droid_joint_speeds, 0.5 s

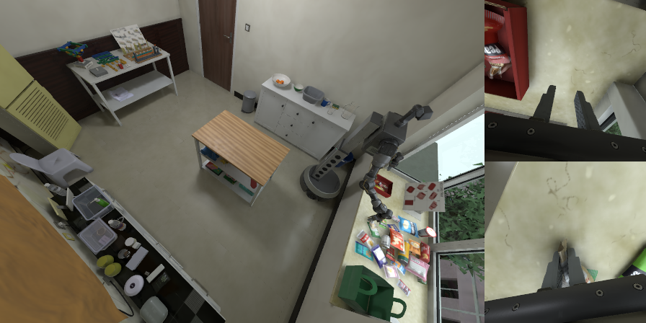R joints 15 13 30 65 -30 -83 39, 456 -487 636, 0 0 -100, 66 75 1, 10. L joints 1 2 -14 106 39 -89 -24, 463 236 737, 30 -2 -95, -1 100 -3, 32. Torso joints 772. Base. Camera -522 -1715 2180, -24 50 -83, 80 59 12

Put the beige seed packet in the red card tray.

[0.00, 0.00, 0.00, 0.00, 0.00, -0.01, 0.00, 0.93, 0.00, 0.00, 0.00, 0.00, 0.00, 0.00, 0.00, 0.71, 0.000, 0.000, 0.000, 0.000]
